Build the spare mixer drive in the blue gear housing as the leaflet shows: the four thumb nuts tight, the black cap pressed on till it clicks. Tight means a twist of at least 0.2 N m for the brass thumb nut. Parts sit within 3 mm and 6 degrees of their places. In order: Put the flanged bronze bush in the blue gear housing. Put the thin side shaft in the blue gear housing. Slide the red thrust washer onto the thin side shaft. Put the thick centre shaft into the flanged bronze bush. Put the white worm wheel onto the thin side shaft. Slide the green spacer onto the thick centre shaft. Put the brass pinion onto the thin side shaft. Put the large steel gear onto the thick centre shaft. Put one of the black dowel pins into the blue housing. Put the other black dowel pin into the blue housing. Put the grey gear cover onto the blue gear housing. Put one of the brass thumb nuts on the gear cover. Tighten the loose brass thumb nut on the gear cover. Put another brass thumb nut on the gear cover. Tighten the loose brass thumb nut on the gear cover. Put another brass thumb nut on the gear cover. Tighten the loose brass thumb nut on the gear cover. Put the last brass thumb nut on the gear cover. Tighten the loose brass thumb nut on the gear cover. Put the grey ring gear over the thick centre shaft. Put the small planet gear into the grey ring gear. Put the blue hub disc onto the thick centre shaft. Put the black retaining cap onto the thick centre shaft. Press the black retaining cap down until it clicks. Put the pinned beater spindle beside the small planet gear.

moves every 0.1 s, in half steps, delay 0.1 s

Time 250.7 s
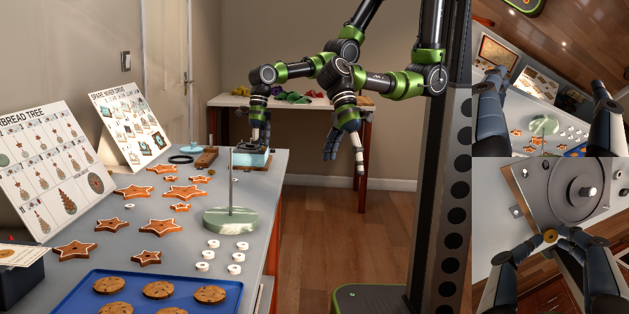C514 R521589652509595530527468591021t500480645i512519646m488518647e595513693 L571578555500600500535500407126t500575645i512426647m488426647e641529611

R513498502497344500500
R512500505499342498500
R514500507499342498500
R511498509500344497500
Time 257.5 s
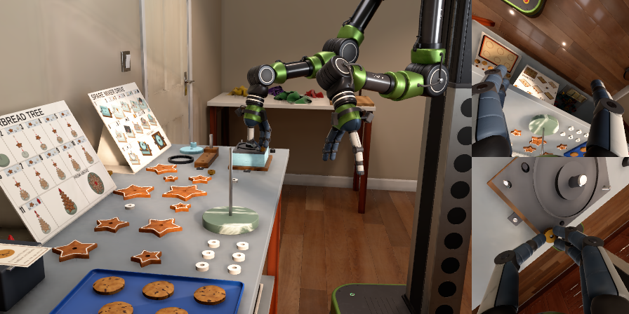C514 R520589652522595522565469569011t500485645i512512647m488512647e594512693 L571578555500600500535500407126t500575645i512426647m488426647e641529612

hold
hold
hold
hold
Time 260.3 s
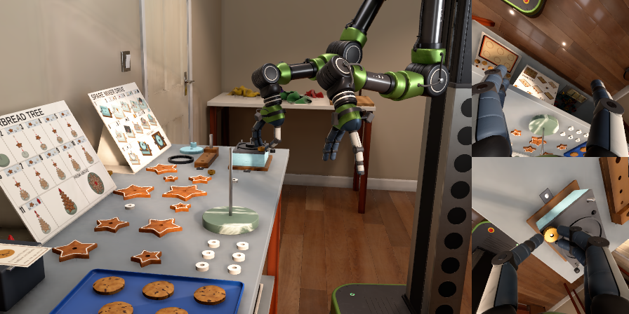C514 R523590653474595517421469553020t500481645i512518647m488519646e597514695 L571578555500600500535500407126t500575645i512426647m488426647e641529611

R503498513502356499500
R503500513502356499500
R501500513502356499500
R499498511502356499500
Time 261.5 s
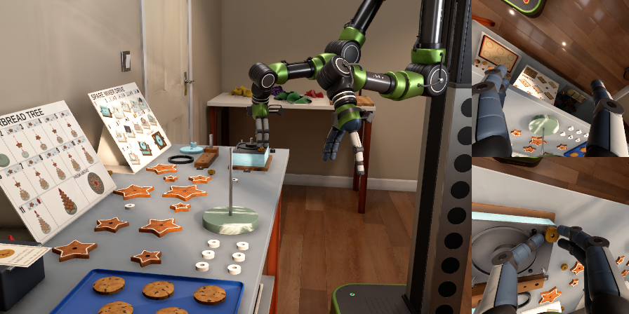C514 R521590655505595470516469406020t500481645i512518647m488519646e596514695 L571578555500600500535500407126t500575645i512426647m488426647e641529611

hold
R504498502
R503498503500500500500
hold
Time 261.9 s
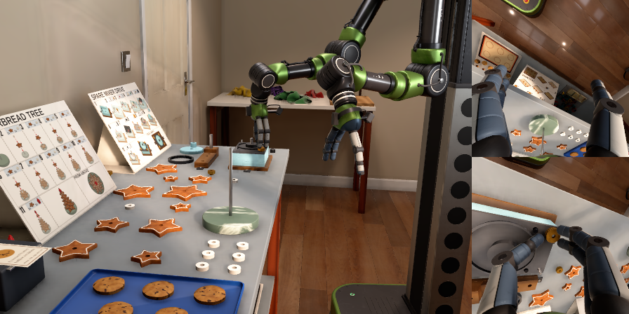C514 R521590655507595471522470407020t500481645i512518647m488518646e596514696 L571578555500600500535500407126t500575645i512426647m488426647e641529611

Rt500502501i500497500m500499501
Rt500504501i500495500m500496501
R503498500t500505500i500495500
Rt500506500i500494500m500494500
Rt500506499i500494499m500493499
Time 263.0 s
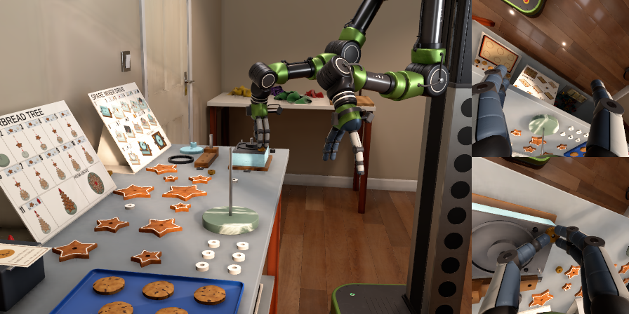C514 R521589655507595471522470407005t500492642i512515648m488515648e596514696 L571578555500600500535500407126t500575645i512426647m488426647e641529611

R508500501500564500500
R511500501500590500500
R513500499500608500500
R511500498500616500500
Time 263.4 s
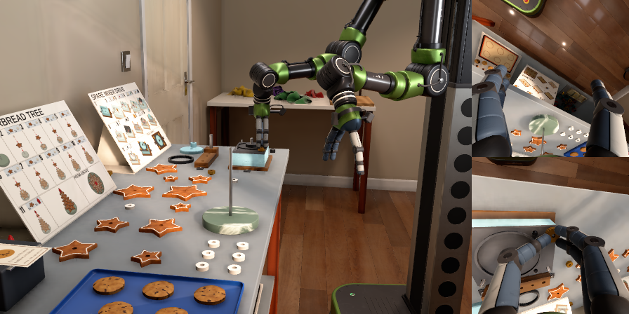C514 R521589655498595470495470405005t500492642i512515648m488515648e597514696 L571578555500600500535500407126t500575645i512426647m488426647e641529611

R510500496499618498500
R509500495499618498500
R508500493497620500500
R506500492500620500500
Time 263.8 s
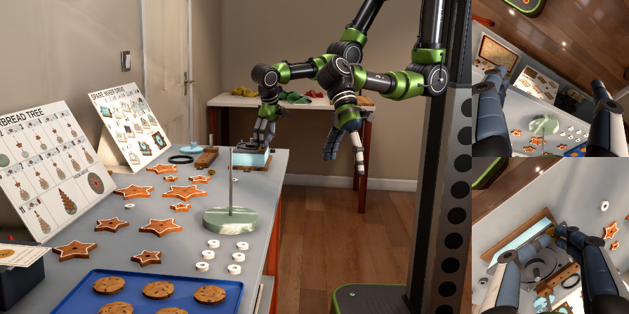C514 R523589655480595477438470427005t500492642i512515648m488515648e597515696 L571578555500600500535500407126t500575645i512426647m488426647e641529611

R505500493500620500500
R503500492498620501500
R501500492498622501500
R499500493498620501500
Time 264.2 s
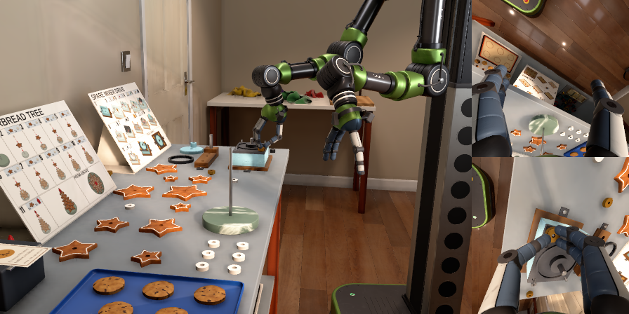C514 R523589654471595493409470473005t500492642i512515648m488515648e597515695 L571578555500600500536500407126t500575645i512426647m488426647e641529611

R499500496497592500500
R499500498497556500500
R500500503
hold
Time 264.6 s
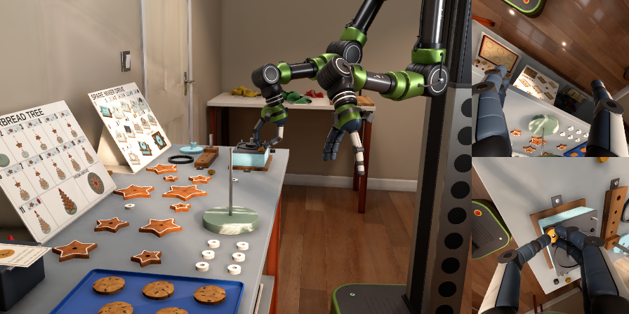C514 R523589652472595510409470530005t500493642i512515648m488516648e597514694 L571578555500600500536500407126t500575645i512426647m488426647e641529611

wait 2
Rt500519490i500477489m500476489
Rt500508496i500486493m500485492
Rt500493502i500499498m500498497
Rt500486504i500506499m500505499
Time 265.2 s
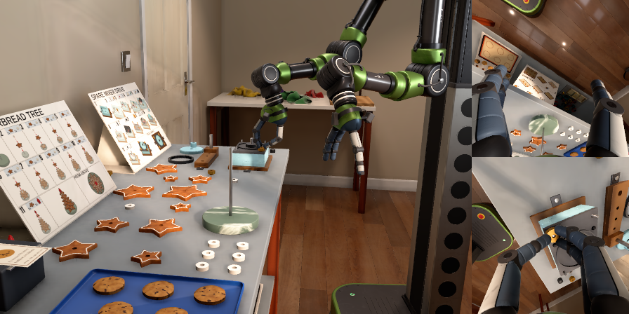C514 R523589652473596510410471533006t500493642i512515648m488516648e597514694 L571578555500600500536500407126t500575645i512426647m488426647e641529611

Rt500484504i500507499m500506499
Rt500484504m500506500
Rt500494501i500503500
Rt500499500
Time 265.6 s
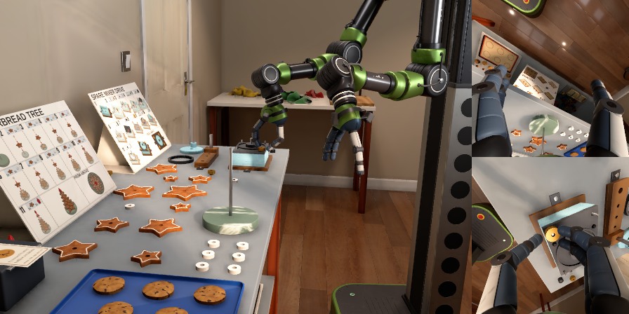C514 R523590653472596511411470535026t500477646i512520646m488521647e597514695 L571578555500600500535500406126t500575645i512426647m488426647e641529612

R501498502500494500500t500502499
R503496503500480500500
R502494506500456497500
R501492510499424493500t500501500
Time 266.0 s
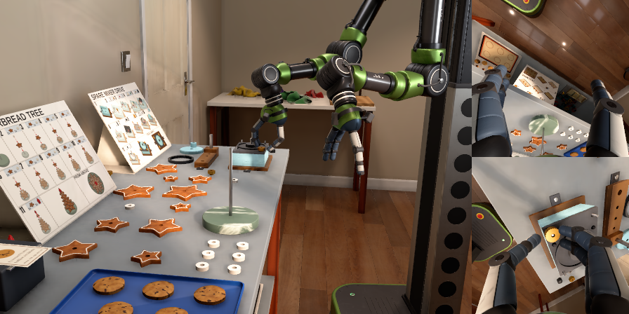C514 R523590653472595510410470532027t500477645i512521646m488521646e597514695 L571578555500600500535500407126t500575645i512426647m488426647e641529611

R498490510499396490500
R496488511501380486500
R498486510504374483500
R497484508508372482500
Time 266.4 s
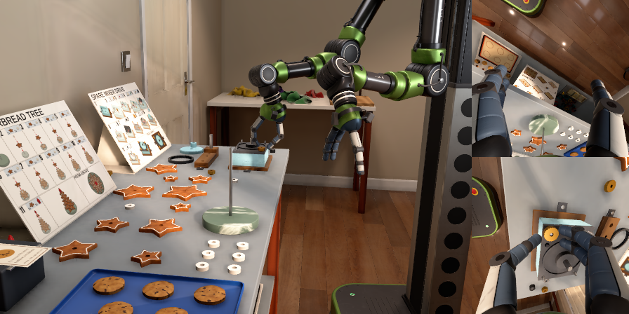C514 R523589653473596499404473493026t500478645i512521646m488521646e594513694 L571578555500600500535500407126t500575645i512426647m488426647e641529611

R497482505512370484500
R497482503515370484500
R497482500518370487500
R500482500519368491500
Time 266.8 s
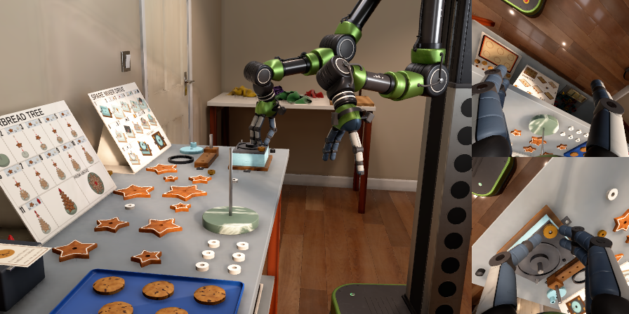C514 R522586654489599488438484423026t500478645i512521646m488521646e590508690 L571578555500600500535500407126t500575645i512426647m488426647e641529611

R500482500520368496500
R500484500517368498500
R500488500515370502500
R501490502511370504500
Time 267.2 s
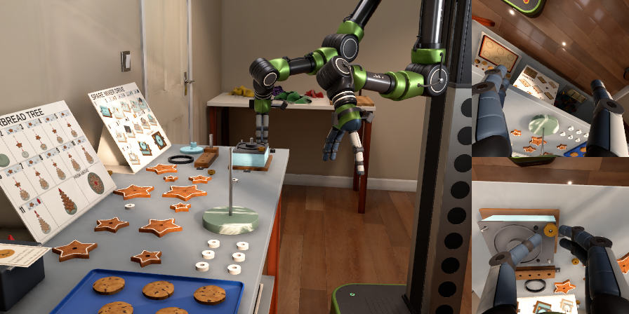C514 R521584654500600494505494400026t500478645i512521646m488521646e592509687 L571578555500600500535500407126t500575645i512426647m488426647e641529612

R501492502507386505500
R503494503505422503500
hold
hold
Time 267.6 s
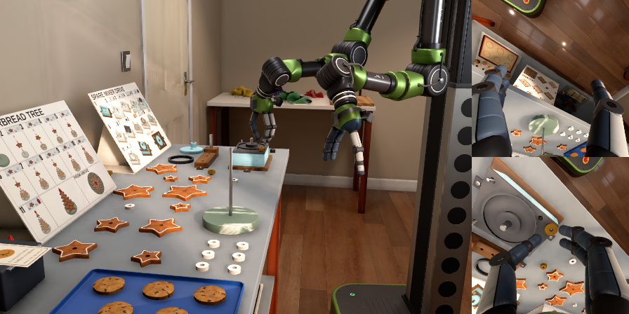C514 R521583654501600499564499423026t500478645i512521646m488521646e601515691 L571578555500600500535500407126t500575645i512426647m488426647e641529611

R501500502
hold
Rt500497500i500503500m500503500
R502492509t500496500i500504500
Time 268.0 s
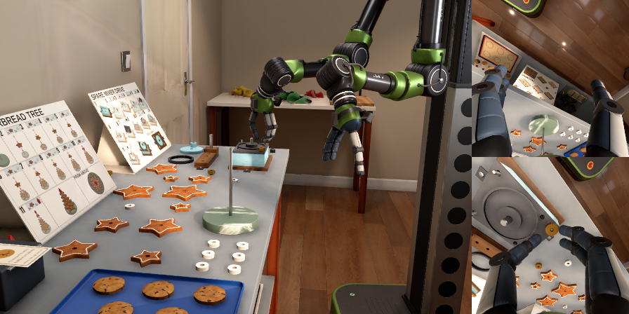C514 R521583654500600500569500428026t500478645i512521646m488521646e602516692 L571578555500600500535500407126t500575645i512426647m488426647e641529611

R504484520m500503500
R504480541498498501500
R505482567
R508486594500496500500
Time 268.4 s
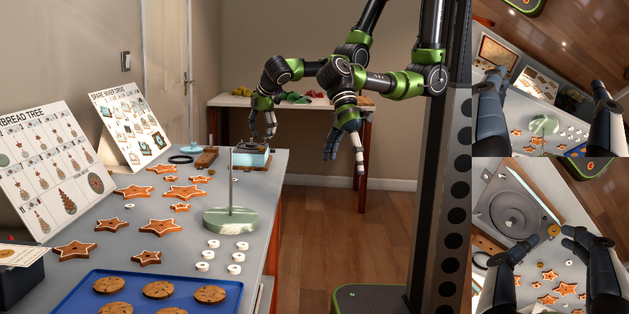C514 R521581656500600500569500428033t500474645i512525646m488525646e604517693 L571578555500600500535500407126t500575645i512426647m488426647e641529611

R508490618500494500500
R508496637500492500500
R508502649500492500500
R510508654500492500500
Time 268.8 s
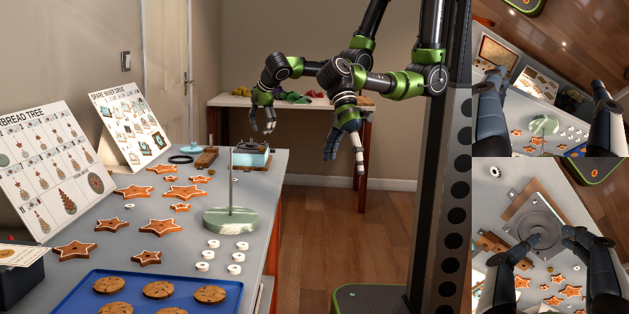C514 R522579670500600500571500429034t500474645i512525647m488525646e610522703 L571578555500600500535500407126t500575645i512426647m488426647e641529611

R511514655500492500500
R510520654501490502500
R510528654501490502500
R510536642501492502500
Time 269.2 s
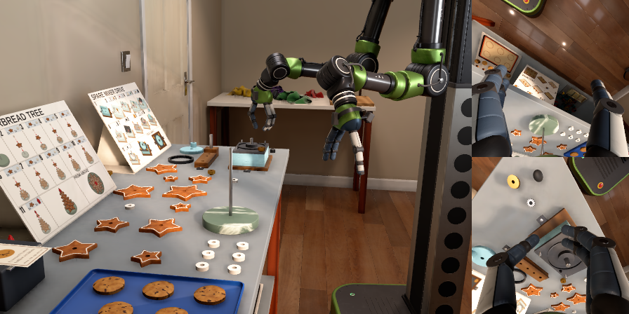C514 R522581698500600499575499433034t500474645i512525647m488525646e618526713 L571578555500600500535500407126t500575645i512426647m488426647e641529611

R510544630501494502500
R507550600
R505554570
R503548540501498502500
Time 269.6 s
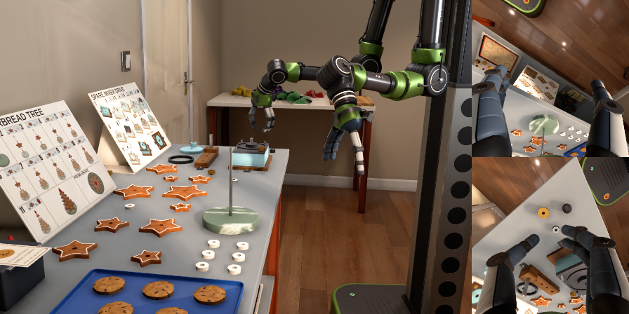C514 R524588719500600499577499436034t500474645i512525647m488525646e623527718 L571578555500600500535500407126t500575645i512426647m488426647e641529611

R503538519
R504526507
R503514503
R503508500
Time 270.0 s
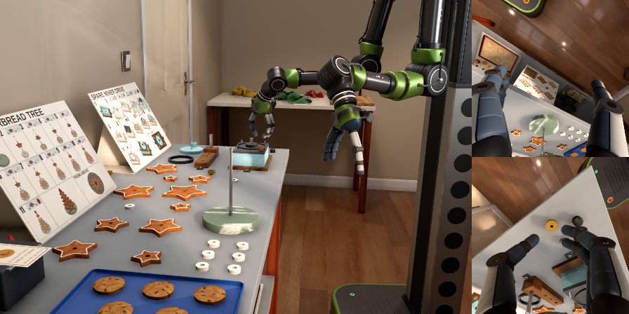C514 R524594724500600499578500437034t500474645i512525647m488525646e623527719 L571578555500600500535500407126t500575645i512426647m488426647e641529611

R503502500500500500500
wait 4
R500498500
hold
hold
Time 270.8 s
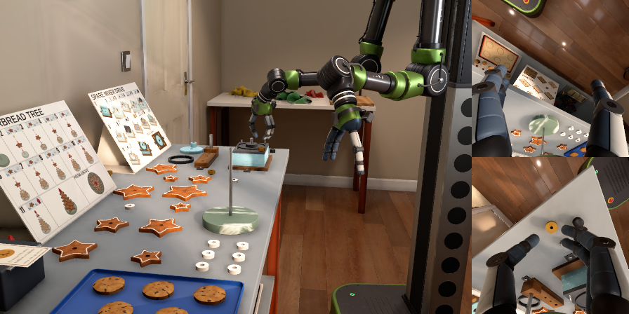C514 R524596724500600500578500437034t500474645i512525647m488525646e623527718 L571578555500600500535500407126t500575645i512426647m488426647e641529611

R502500499
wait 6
R503506500
R504514502
R504526502
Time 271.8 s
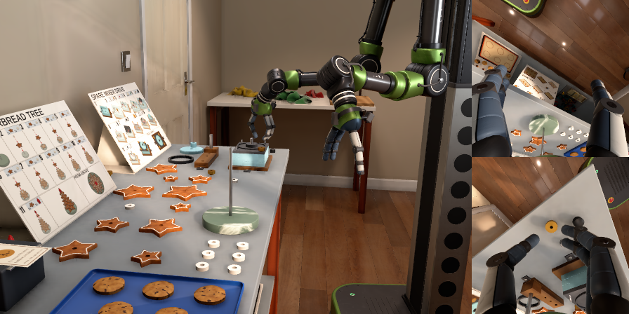C514 R524596724500600500578500437034t500474645i512525647m488525646e623527718 L571578555500600500535500407126t500575645i512426647m488426647e641529611

R504536502
R503540500
R503540500
R503532500
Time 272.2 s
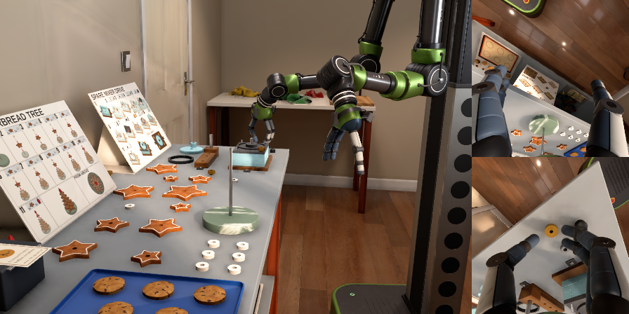C514 R524601724500600500578500437034t500474645i512525647m488525646e622527718 L571578555500600500535500407126t500575645i512426647m488426647e641529611

R501522502
R500514500
hold
hold
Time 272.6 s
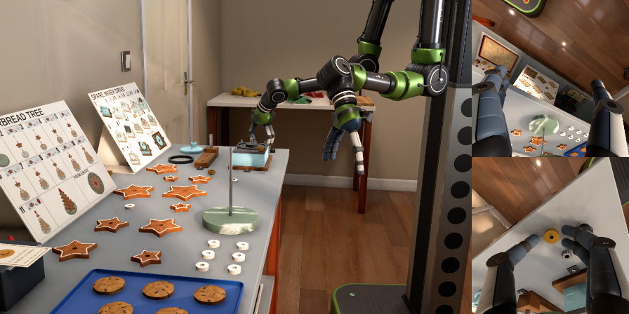C514 R524606724500600500578500437034t500474645i512525647m488525646e621527718 L571578555500600500535500407126t500575645i512426647m488426647e641529611

R503500500
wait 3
Rt500504500i500496500m500496500
Ri500495500m500495500
Rt500504500
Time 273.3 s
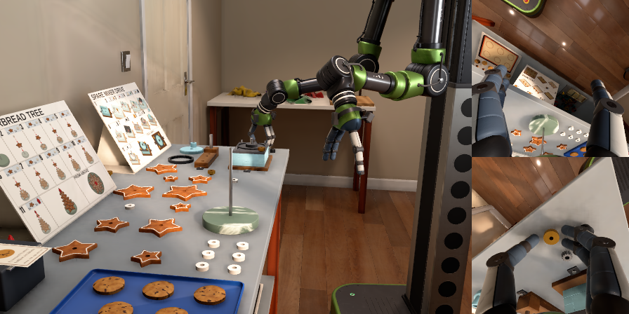C514 R524607724500600500578500437033t500475645i512524646m488524646e621527718 L571578555500600500535500407126t500575645i512426647m488426647e641529611

Rt500504500i500495500m500495500
Rt500504500i500495500m500495500
Rt500504500i500495500m500495500
Rt500504500i500495500m500495500
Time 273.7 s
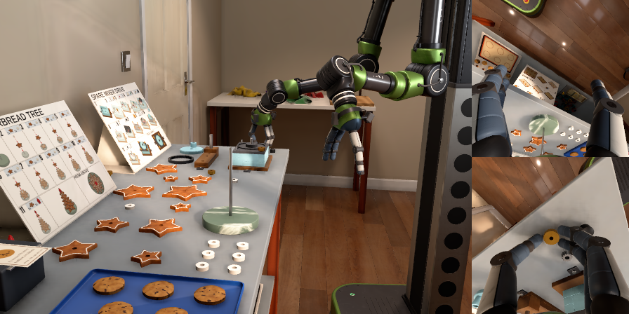C514 R524607724500600500578500437021t500480645i512518647m488518646e621527718 L571578555500600500535500407126t500575645i512426647m488426647e641529611

Rt500499500i500498500m500499500
Rt500503499i500498499m500498499
Rt500506497i500496498m500496498
Rt500509497i500494498m500494498
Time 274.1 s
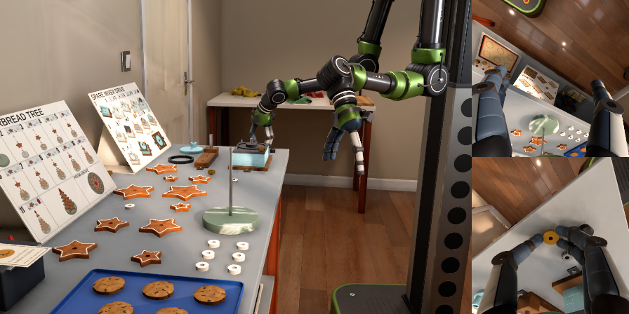C514 R524607724500600500578500437018t500481645i512516647m488516647e621527718 L571578555500600500535500407126t500575645i512426647m488426647e641529611

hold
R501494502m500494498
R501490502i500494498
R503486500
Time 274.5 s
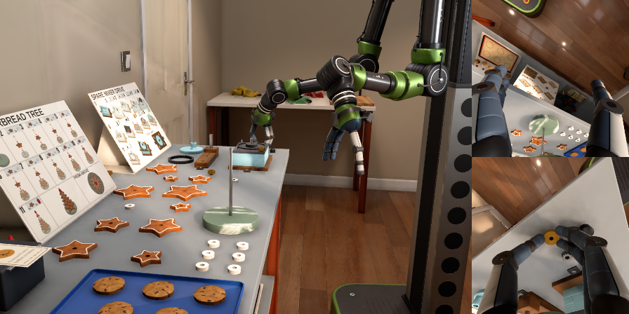C514 R524606724500600500578500437016t500483645i512516647m488516646e621527718 L571578555500600500535500407126t500575645i512426647m488426647e641529611

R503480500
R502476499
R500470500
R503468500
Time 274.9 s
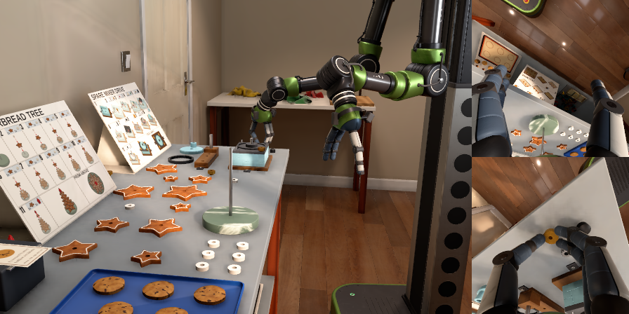C514 R524603724500600500578500437009t500486644i512513645m488513645e622527718 L571578555500600500535500407126t500575645i512426647m488426647e641529611

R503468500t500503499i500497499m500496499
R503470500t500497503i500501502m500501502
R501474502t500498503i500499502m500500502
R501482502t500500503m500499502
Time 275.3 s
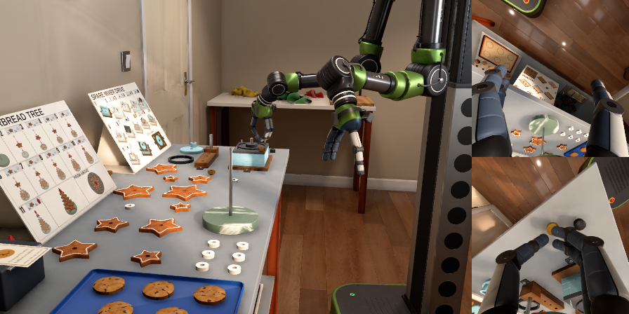C514 R524598724500600500578500437005t500488644i512511646m488511646e623527718 L571578555500600500535500407126t500575645i512426647m488426647e641529611

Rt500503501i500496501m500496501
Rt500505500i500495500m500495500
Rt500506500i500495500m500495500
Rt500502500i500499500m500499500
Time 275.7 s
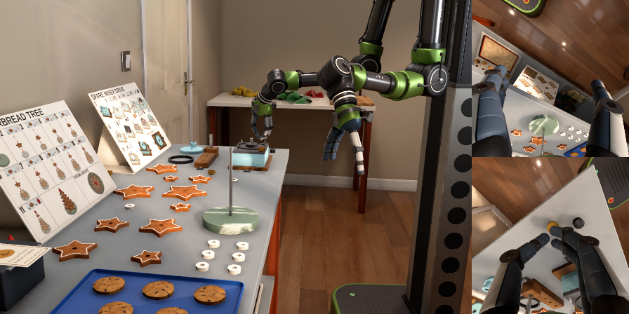C514 R524597724500600500578500437001t500490646i512508647m488508647e623527718 L571578555500600500535500407126t500575645i512426647m488426647e641529611

R503494500t500495500i500507500m500506500
R503486500t500486500i500515500m500515500
R503478500t500483500i500518500m500518500
R502476499t500487500
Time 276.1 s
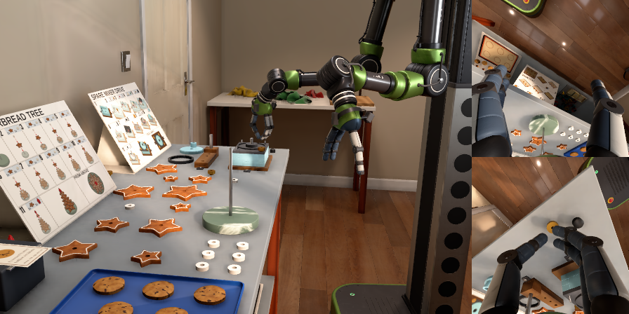C514 R524596724500600500578500437013t500484646i512515647m488514647e623527718 L571578555500600500535500407126t500575645i512426647m488426647e641529611

R500490500
R501506502
R501512502
R501512502
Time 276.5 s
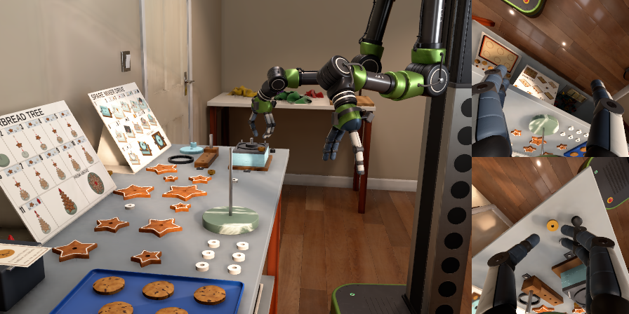C514 R524595724500600500578500437033t500474646i512525647m488525647e623527718 L571578555500600500535500407126t500575645i512426647m488426647e641529611

R503508500
hold
hold
hold
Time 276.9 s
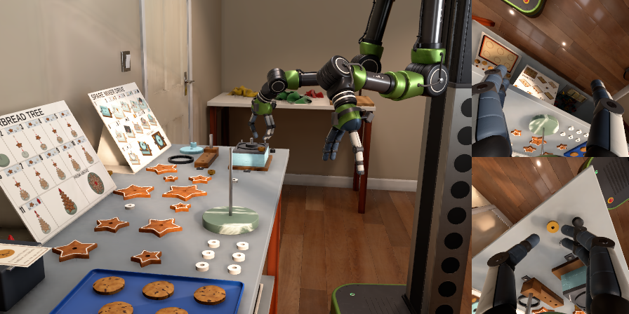C514 R524596724500600500578500437033t500474646i512525647m488525647e623527718 L571578555500600500535500407126t500575645i512426647m488426647e641529611

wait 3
R502506499
R505514496
R505526496
R506538498
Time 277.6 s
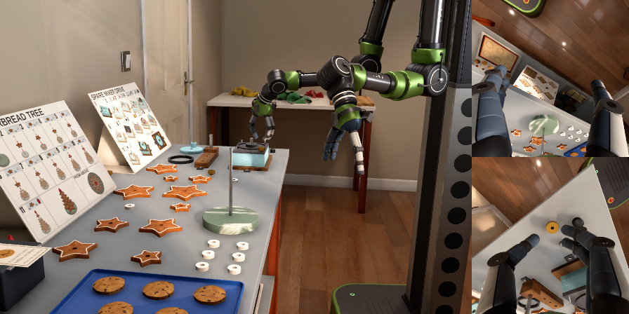C514 R524597724500600500578500437033t500474646i512525647m488525647e623527718 L571578555500600500535500407126t500575645i512426647m488426647e641529611

R504542499
R503540500
R503532500
R503524500501500502500
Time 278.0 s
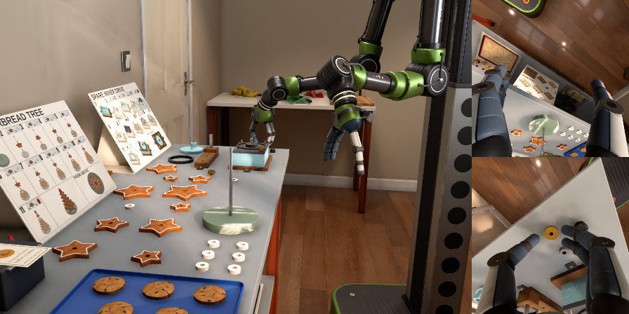C514 R524604723500600500578500437033t500474646i512525647m488525647e622527718 L571578555500600500535500407126t500575645i512426647m488426647e641529611

R503514500
R501508502
hold
hold
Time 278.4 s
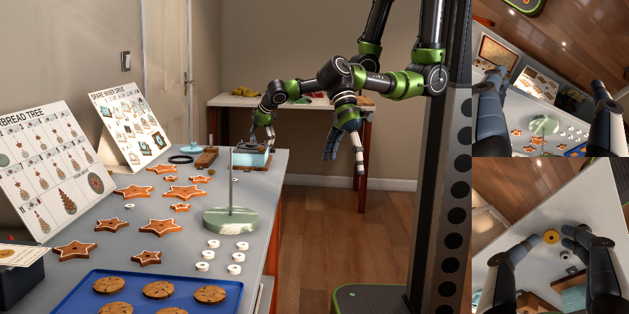C514 R524607723500600500578500437033t500474646i512525647m488525647e621527718 L571578555500600500535500407126t500575645i512426647m488426647e641529611

hold
Rt500505500i500495500m500495500
Rt500506500i500494500m500494500
Rt500506500m500494500
Rt500506500i500494500m500494500
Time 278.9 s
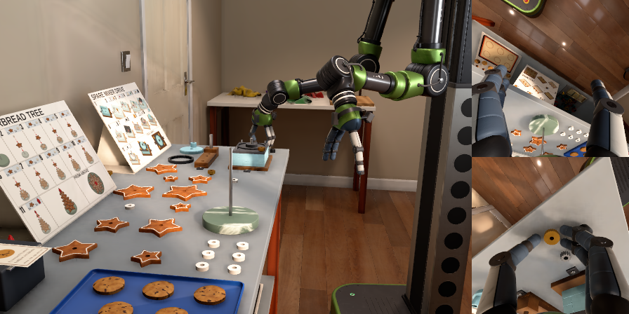C514 R524607723500600500578500437027t500478646i512522647m488522647e621527718 L571578555500600500535500407126t500575645i512426647m488426647e641529611

R503498500t500506500i500494500m500494500
Rt500506500i500494500m500494500
Rt500503499i500498499m500498499
Rt500506497i500496498m500496498
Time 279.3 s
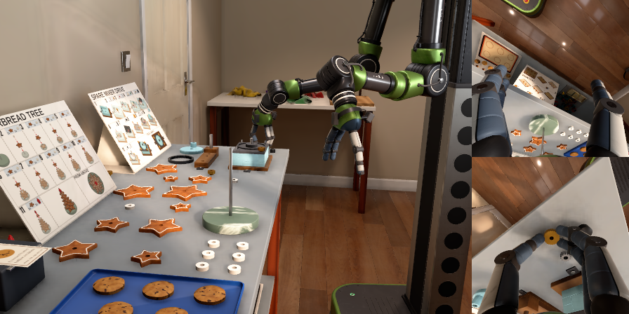C514 R524607723499600500578501437017t500483647i512517648m488517648e621527718 L571578555500600500535500407126t500575645i512426647m488426647e641529611

Rt500509496i500494497m500494497
Rt500510496i500493497m500492497
hold
Rt500508497
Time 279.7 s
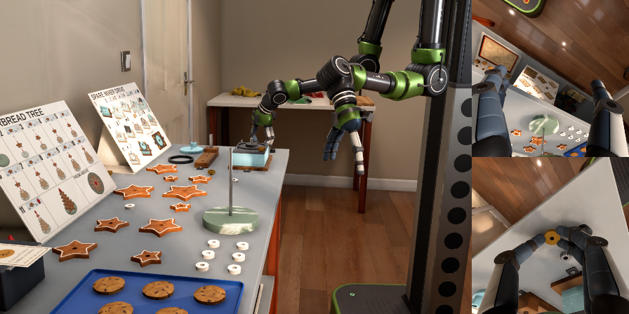C514 R525607723500600500578500437016t500484645i512517647m488517647e621527718 L571578555500600500535500407126t500575645i512426647m488426647e641529611

R501494502
R501490502
R503486500
R503482500
